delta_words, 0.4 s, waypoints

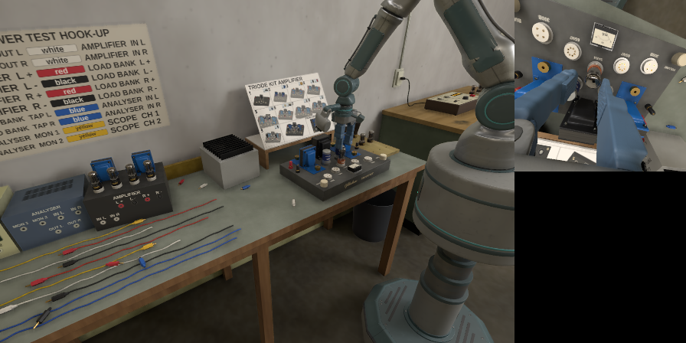R 319 455 1003, -1 100 1, -85 0 -52, 37. Base. Camera 589, -3 49 87, 100 7 0

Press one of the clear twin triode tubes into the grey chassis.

R right 43 up 29 away 63 tipaway 0 B500500500
